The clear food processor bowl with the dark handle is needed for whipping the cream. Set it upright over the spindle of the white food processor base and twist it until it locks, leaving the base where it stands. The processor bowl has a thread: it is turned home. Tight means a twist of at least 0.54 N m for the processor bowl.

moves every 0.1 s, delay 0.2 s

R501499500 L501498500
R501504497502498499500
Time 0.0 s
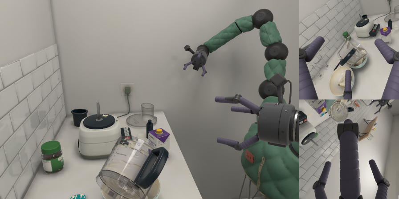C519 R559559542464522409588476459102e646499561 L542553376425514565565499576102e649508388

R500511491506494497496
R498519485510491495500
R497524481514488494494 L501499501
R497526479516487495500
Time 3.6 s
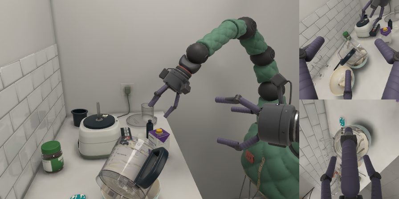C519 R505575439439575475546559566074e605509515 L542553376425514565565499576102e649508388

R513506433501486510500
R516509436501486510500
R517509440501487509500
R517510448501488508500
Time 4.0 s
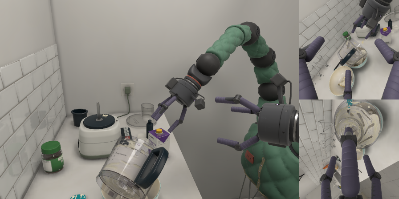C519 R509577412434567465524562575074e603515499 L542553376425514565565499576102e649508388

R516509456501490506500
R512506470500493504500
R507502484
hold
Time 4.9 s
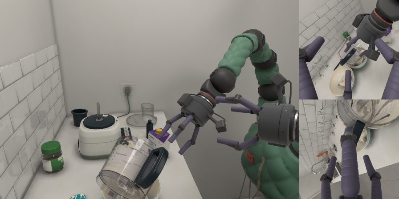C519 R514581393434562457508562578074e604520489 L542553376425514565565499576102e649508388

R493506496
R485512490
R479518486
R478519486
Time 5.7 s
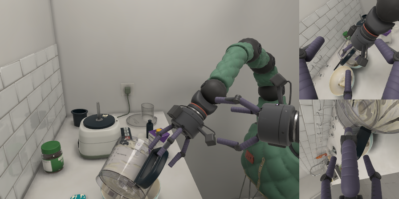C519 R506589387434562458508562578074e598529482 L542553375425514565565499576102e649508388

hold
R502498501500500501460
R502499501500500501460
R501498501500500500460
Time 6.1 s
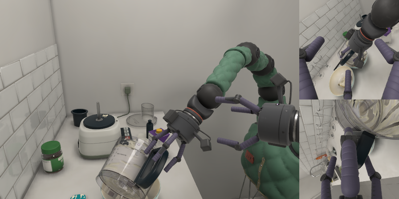C519 R504590386434562457508562578074e596532480 L542553376425514565565499576102e650507388

hold
hold
R502499502500500500460
R502499501500500500460
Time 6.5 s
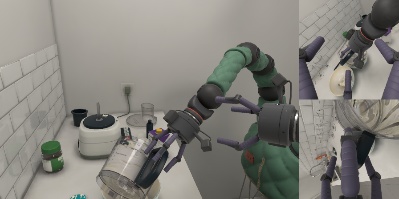C519 R504590386434562458508562578062e596532480 L542553376425514565565499576102e650507388

R502499501500500500465
hold
hold
hold
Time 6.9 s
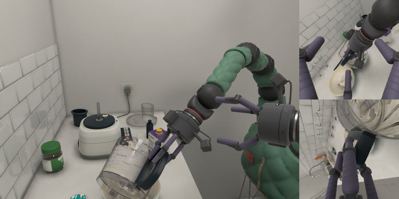C519 R504591386434562458508562578034e596532480 L542553376425514565565499576102e650507388

hold
hold
hold
hold
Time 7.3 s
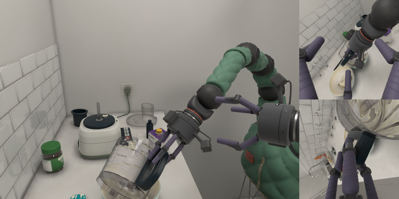C519 R504591386434562458507562578033e596532480 L542553376425514565565499576102e650507388

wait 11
R502486502
R502474502
R501458502
R501449502
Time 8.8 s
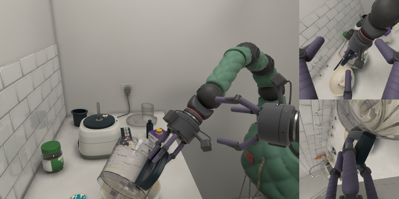C519 R504590386434562458508562578033e596532480 L542553376425514565565499576102e650507388

R501447502
R501451501
R501466501
R501482501
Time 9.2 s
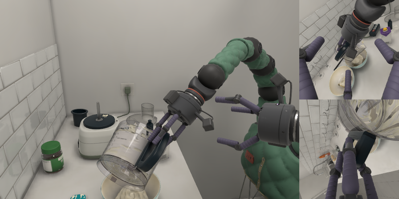C519 R504572386434563458509562578033e598526481 L542553376425514565565499576102e650507388

hold
R501495502
R501495502500500502500
R502496502
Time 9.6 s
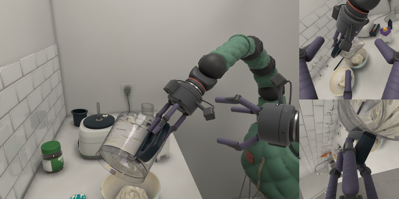C519 R504568386434562457509562578032e599526481 L542553376425514565565499576102e650507388

hold
R502497502501500502500
hold
hold
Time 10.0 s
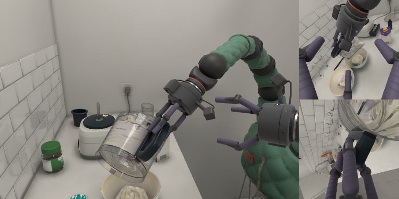C519 R504568386434562457508562578032e599526481 L542553376425514565565499576102e650507388

R500494510503496503500
R498492518506492504500
R496489529510488505500
R496489535512486505500
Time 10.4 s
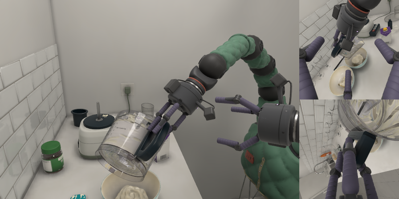C519 R503567388434562457504560580032e599524483 L542553375425514565565499576102e650507388

R495487539513484506500
R494487540514483506500
R493487542515482507500
R493488543516482507500
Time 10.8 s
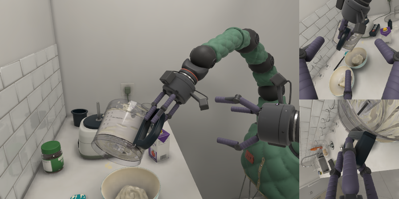C519 R502565399439564454488549586032e598520490 L542553376425514565565499576102e650507388

R493487545515482507500
R493488546515483507500
R492488547515483507500
R491488546515482507500
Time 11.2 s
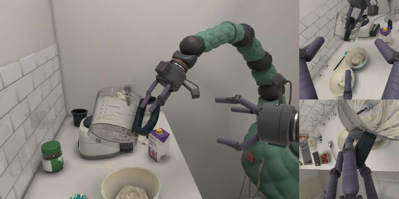C519 R499562413445569453466532588032e597515500 L542553376425514565565499576102e650507388

R490489547515482507500
R489489548515482507500
R489489549515483507500
R489490550515483507500
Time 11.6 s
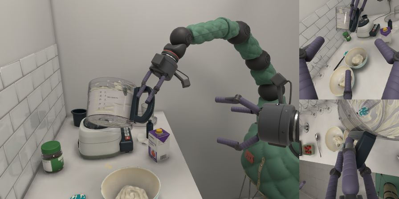C519 R496559429451574454445515582032e596513509 L542553376425514565565499576102e650508388

R488490551514483507500
R487491552514482507500
R486492553514482507500
R485493554515482508500
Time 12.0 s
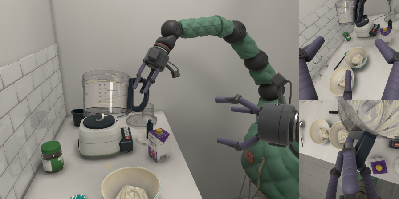C519 R491556448456579457426495567032e594513518 L542553376425514565565499576102e650508388

R484495554515483508500
R484495555514483508500
R483497557514483507500
R482499559514483507500
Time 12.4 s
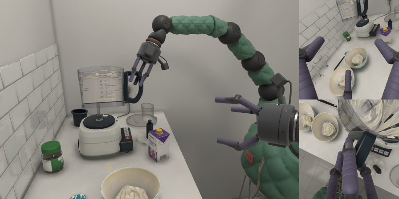C519 R485555467460583463414479547032e591515523 L542553376425514565565499576102e650508388

R480500561514483507500
R480503562514483507500
R480506559513485507500
R482508554511487507500
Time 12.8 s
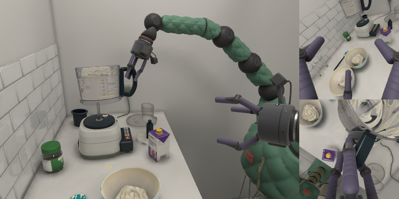C519 R478556488462587469408468523032e585520527 L542553376425514565565499576102e650508388

R485508544508490506500
R489507535506492504500
R494504522
hold
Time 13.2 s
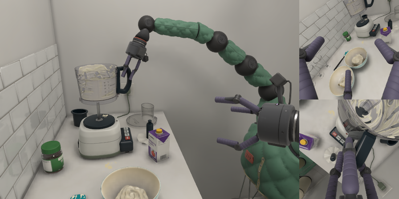C519 R473560504462589473408462505032e581526531 L542553376425515565565499576102e650508388

hold
R501496500499500502500
hold
R501498501
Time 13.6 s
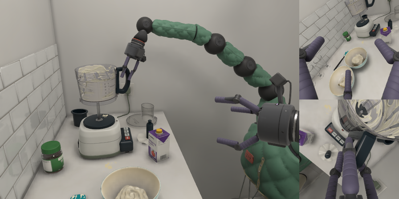C519 R472561507462589475408462503032e580527532 L542553376425514565565499576102e650508388

R500505501498500503500
R499514501
R498522501498500503500
R498527502
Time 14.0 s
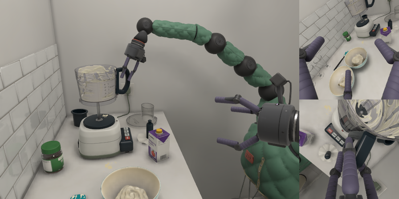C519 R471563506461588474408461503032e581526533 L542553376425514565565499576102e649508388

R499532502
R500535501
R501535501
R501531501
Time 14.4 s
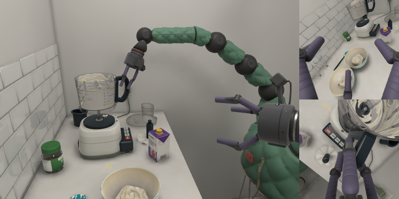C519 R470575506461588473408460504032e582526535 L542553376425514565565499576102e649508388

R501526501
R501522501500500501500
R502516501
R502511501
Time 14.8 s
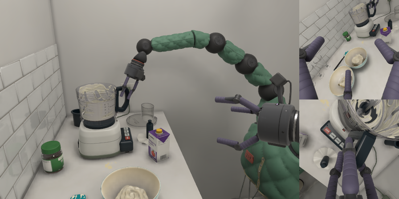C519 R470586506461588473408460504032e581527537 L542553376425514565565499576102e649508388

R502506501499500502500
R502502501498500503500
R502501498499501502500
R503501495499504502500
